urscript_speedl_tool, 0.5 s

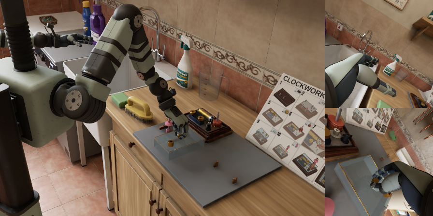R 88 691 975, 3 100 -2, 75 -3 -66, 11, tips 12 26 105, 20 49 106, 5 51 105, -9 34 49. L -342 490 1414, 93 15 -33, -33 0 -94, 81, tips 13 10 103, 18 -89 104, 3 -89 105, -11 -90 102. Base. Camera 761, 2 51 86, 100 -3 0

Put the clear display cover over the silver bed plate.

speedl(in_tool([0.001, 0.003, -0.084, 0.00, 0.00, -0.24]), a=5) # right
rq_move(255) # right
set_thumb([0.000, 0.000, 0.000]) # right
set_index([0.000, 0.000, 0.000]) # right
set_middle([0.000, 0.000, 0.000]) # right
set_ring([0.000, 0.000, 0.000]) # right
speedl(in_tool([0.000, 0.000, 0.000, 0.00, 0.00, 0.00]), a=5) # left
rq_move(0) # left
set_thumb([0.000, 0.000, 0.000]) # left
set_index([0.000, 0.000, 0.000]) # left
set_middle([0.000, 0.000, 0.000]) # left
set_ring([0.000, 0.000, 0.000]) # left
set_base([0.000, 0.000, 0.000])
